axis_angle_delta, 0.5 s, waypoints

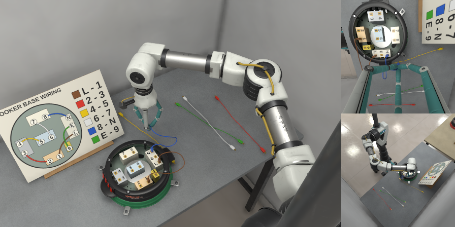R 620 -108 176, 0 -6 -100, 84 -54 3, 1, tips 0 -8 199, 4 2 198, -7 5 199. Base. Camera -43 217 1127, 54 -34 -77, -52 -85 1

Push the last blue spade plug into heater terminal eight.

position: -0.4 6.9 0.4; rotation: -0.17 0.21 0.96 40.8; gripper: 0.0; thumb: 0.0 0.4 -0.1; index: -0.4 -0.2 -0.1; middle: 0.6 -0.4 -0.2
base: 0.0 0.0 0.0
